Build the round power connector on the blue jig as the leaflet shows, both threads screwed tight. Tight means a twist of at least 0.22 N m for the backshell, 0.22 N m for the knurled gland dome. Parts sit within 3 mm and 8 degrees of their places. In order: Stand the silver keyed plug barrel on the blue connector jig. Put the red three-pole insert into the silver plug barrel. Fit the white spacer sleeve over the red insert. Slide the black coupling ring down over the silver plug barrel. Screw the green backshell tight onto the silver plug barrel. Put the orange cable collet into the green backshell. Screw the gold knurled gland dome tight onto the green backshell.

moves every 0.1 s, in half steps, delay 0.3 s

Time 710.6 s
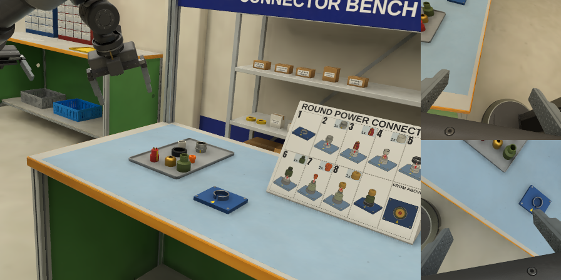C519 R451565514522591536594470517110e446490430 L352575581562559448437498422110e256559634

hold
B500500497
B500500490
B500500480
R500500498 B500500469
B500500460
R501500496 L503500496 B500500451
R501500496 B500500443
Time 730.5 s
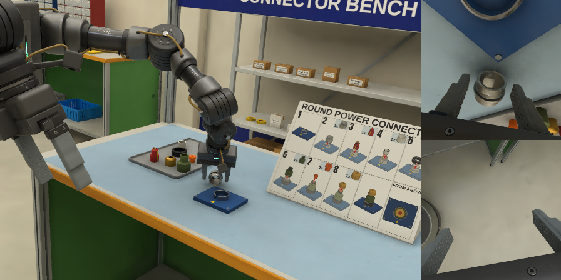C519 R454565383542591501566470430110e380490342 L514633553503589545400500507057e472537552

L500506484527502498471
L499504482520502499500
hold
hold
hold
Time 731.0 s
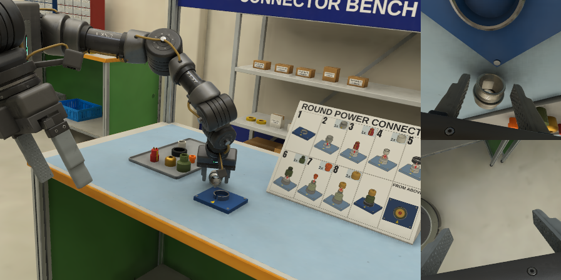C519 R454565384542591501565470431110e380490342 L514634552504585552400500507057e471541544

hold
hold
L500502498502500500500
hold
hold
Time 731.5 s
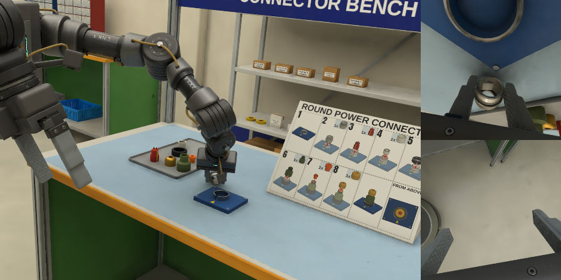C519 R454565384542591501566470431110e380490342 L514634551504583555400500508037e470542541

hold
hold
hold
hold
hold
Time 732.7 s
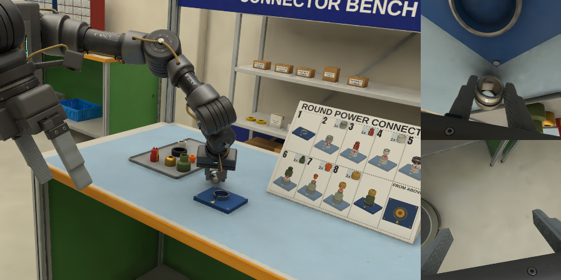C519 R454565383542591501566470431110e380490342 L514630551505584554400500508037e471536546

L503502505433498500500
L503502505431496500500
L504500503431498502500
L502498502431498502500
L504496503431498502500
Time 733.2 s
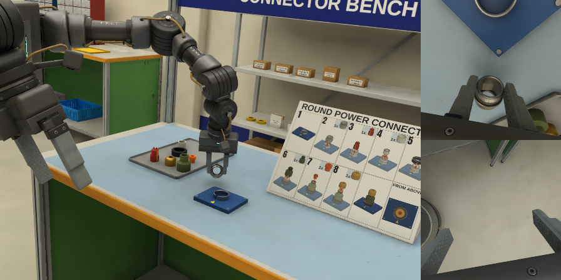C519 R454565383542591501566470430110e380490342 L514627551504599516400503506037e470529574

L503494505431498502500
L503492507431498502500
L503492507431498502500
L503494507431498504500
L505496509433498502500
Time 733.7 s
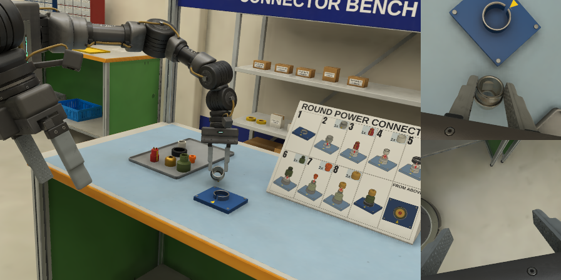C519 R454565383542591501566470430110e380490342 L515626552502590457400503502037e459537603

L503508508443498502500
L501522508457498502500
L499526504473500502500
L500520502
L500510498496500499500
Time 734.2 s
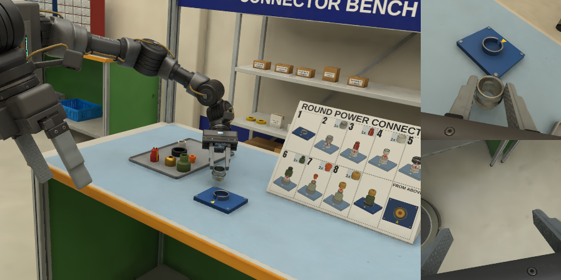C519 R454565383542591501566470431110e380490342 L516626554502550413400501499037e452558608

L498504500
hold
hold
L500500500
hold
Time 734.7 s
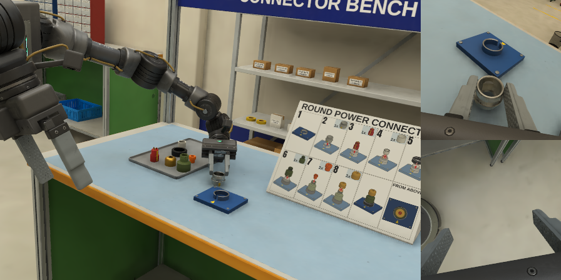C519 R454565383542591501566470431110e380490342 L516629554501542409400500499037e453563606

L502500500
hold
hold
hold
L500502502
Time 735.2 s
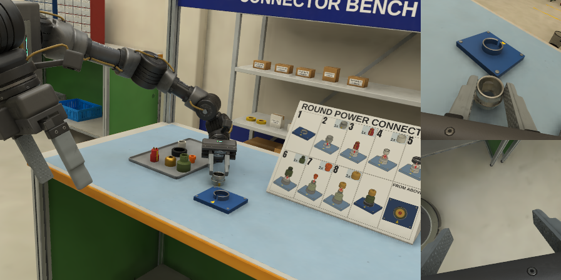C519 R454565383542591501566470431110e380490342 L516629555501542409400500499037e453563606

L500506500
L500510500
L500500500
hold
hold
L500500500
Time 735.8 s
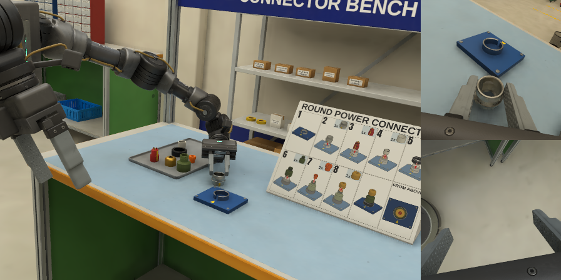C519 R454565383542591501565470431110e380490342 L516629555502541409400501499037e453563605

hold
hold
L500500500500500500519
hold
hold
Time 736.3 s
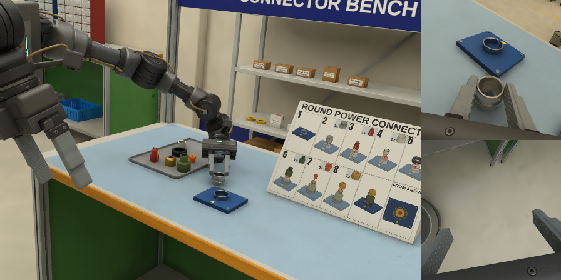C519 R454565383542591501566470430110e380490342 L516629555501542409400500499037e453563605

hold
hold
hold
L500494500501498504500
L500482500508492515500
L500468498518484529500
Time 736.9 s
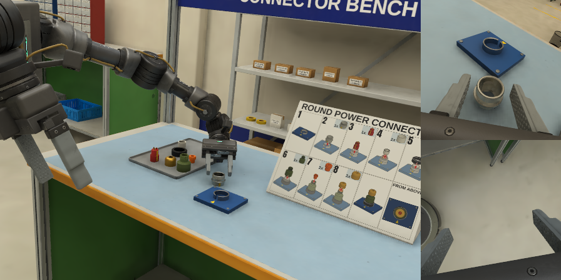C519 R454565383542591501566470431110e380490342 L516629555501542409400500499056e453563605

L500460498531470549500
L498466498543456565500
L500484498552442572500
L500502498558434571500
L500510498559426563500
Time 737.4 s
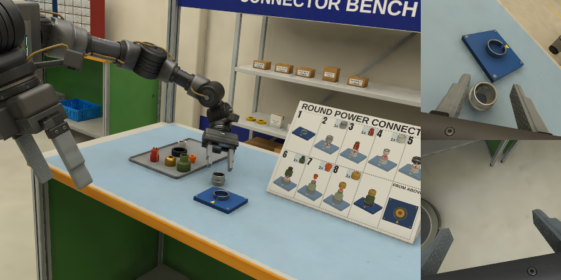C519 R454565384542591501566470431110e380490342 L516623554502556417405476481056e452556609

L502510500561418555500
L502508502560412545500
L500504502560410535500e542464431
L500504502557410526500e542448419
L502502502550416517500e541442415
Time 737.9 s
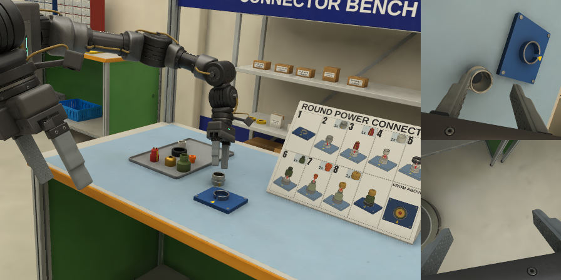C519 R454565383542591501566470431110e380490342 L516624554501592462469464412056e459544602

L502500502535436507500e526456435
L500498502522460503500
L499500504510480501500
hold
hold
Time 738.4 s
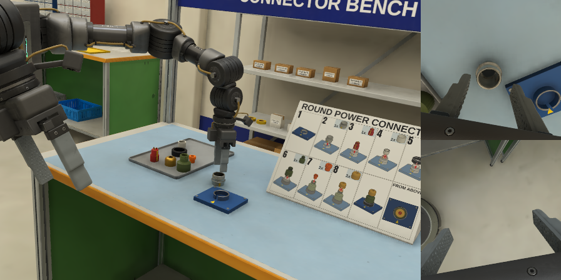C519 R454565383542591501565470430110e380490342 L517624554500600497529497404056e467535587

hold
L500498498500516500500
L500498498500534500500
L498500500500564500500
L498502500500588500500
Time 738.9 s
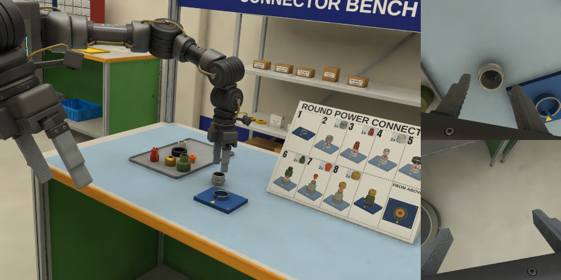C519 R454565384542591501566470431110e381489342 L516625555500600500534500406056e467534584

L500504500500602500500e503474496
L500508500500608500500
L498524500500608500500
L500536500500602500500e503514490
L500538500500578500500e505520495
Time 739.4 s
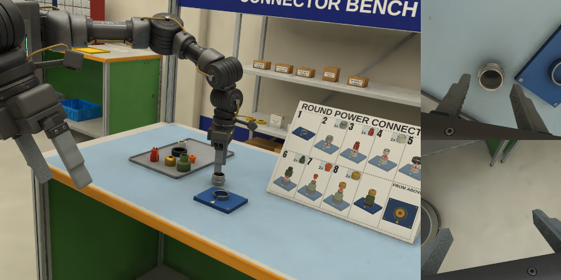C519 R454565384542591501566470431110e380490342 L516625555500600500466500406056e468530583

L500528500498550500473
L500514500498524500500
L500504502500508500500
L498500500
hold
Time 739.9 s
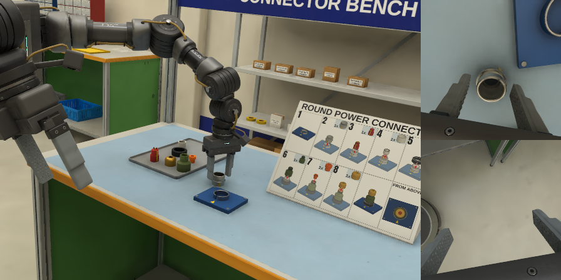C519 R454565383542591501566470431110e380490342 L516633555500600500414500449049e468532580

L500500500
hold
hold
hold
hold
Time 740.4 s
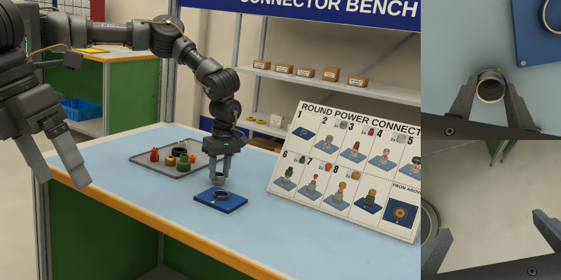C519 R454565383542591501566470431110e380490342 L516633555500600500413500450037e469532580

L500484500
L500468498500502500500
L500456488500512500500
L500456470500526500500
L503470438500552500500
L505488410500574500500e514498433
L506498392500586500500
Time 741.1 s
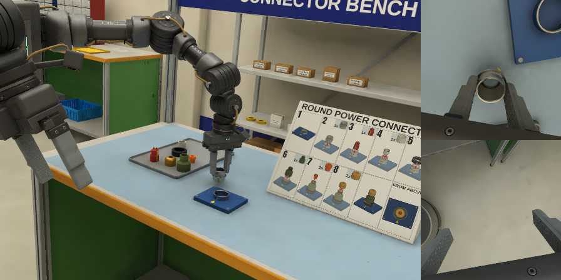C519 R454565383542591501566470431110e380490342 L516628554500600500412500453037e468528581

L505500396500584500500
L504500420500568500500e506508430
L501500450500544500500
L499500478500522500500
hold
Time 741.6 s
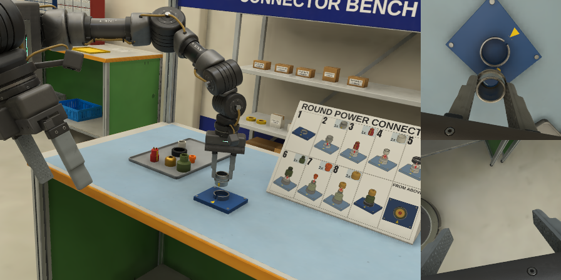C519 R454565383542591501566470430110e380490342 L517624532500600500401500512037e471526564

hold
hold
hold
L498502498
L498506500
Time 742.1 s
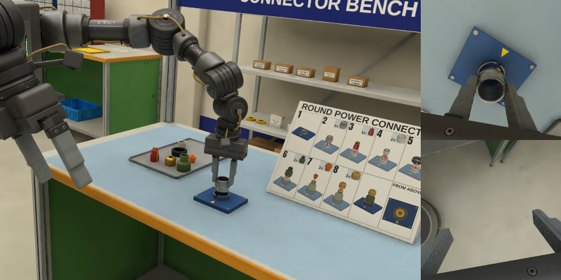C519 R454565384542591501566470431110e380490342 L518624526500600500405500532037e471527558

L498508500
L500510500
L500512500
L500512500
L500510500
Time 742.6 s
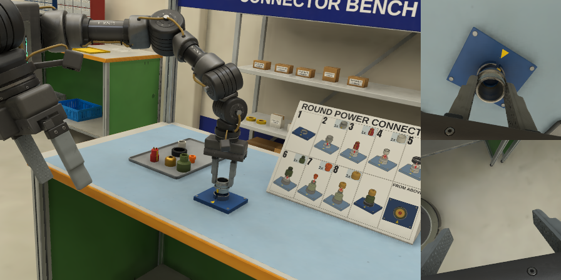C519 R454565383542591501566470431110e380490342 L517625525500600500405500532037e471528557

L500510500
L500512500
L500512500
L500510500
hold
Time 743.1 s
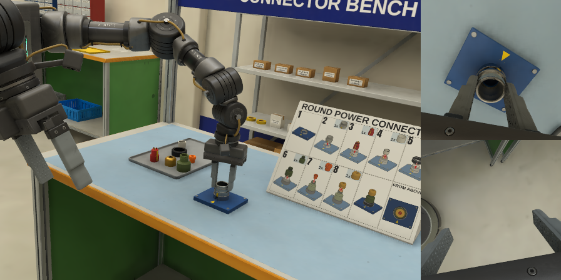C519 R454565383542591501566470431110e380490342 L517628525500600500405500532037e472530557

hold
L500502500500498500513
hold
hold
hold
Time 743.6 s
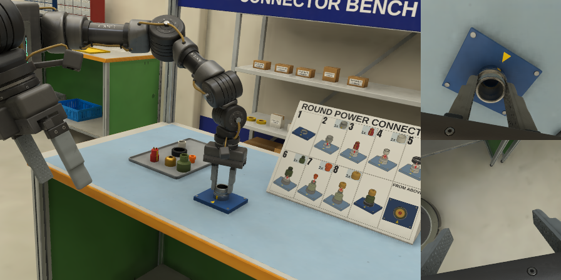C519 R454565383542591501566470431110e380490342 L517630525500600500405500532037e472531557

L500496502
L500482502500498500500
L498466502500490500500
L490450511500468500500
L480446523500442500500
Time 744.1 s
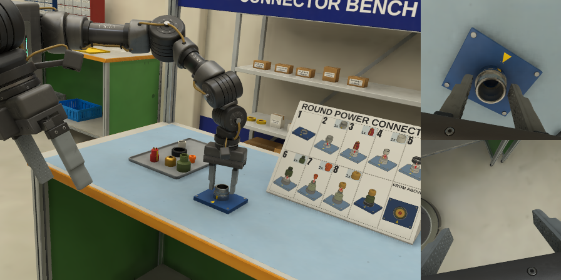C519 R454565383542591501566470430110e380490342 L517630525500600500405500531050e472531557

L461460549500416500500
L439482572500400500497
L424496592500392500500
L417500601498388500500e462510636
L414500605500388500500e453498627
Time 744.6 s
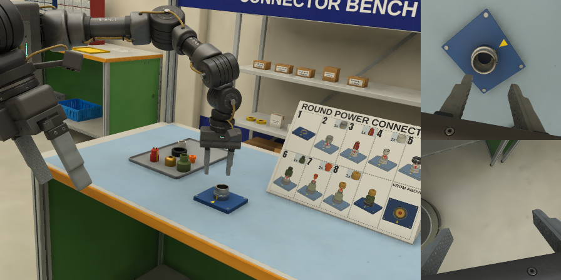C519 R454565383542591501566471430110e380490342 L512619532500600500401500485050e471525567

L412500604500388502500e444494619
L410500602500388502500e434502618
L410500604500388502497e427504613
L412500604500390500500e420502604
L412502604500388500496e410504602
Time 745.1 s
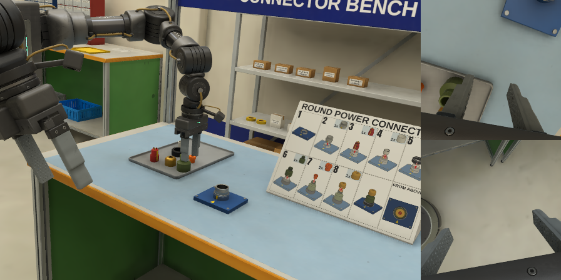C519 R454565383542591501566471430110e380490342 L488619561500600500467500405047e456526607

L417502595500392502500e410510588
L429502583500402502500e417508573
L449508561500424502500e436514549
L468512538500452502500e462510527
L485512518502476502500e484512512
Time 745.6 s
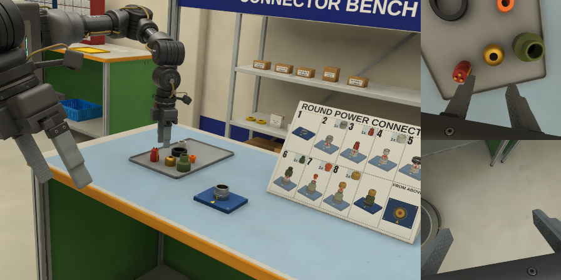C519 R454565384542591501566470431110e380490342 L468619584501600500551499414043e439527628

Le498502502
hold
hold
L500506500500490500500
L500516500500476500500
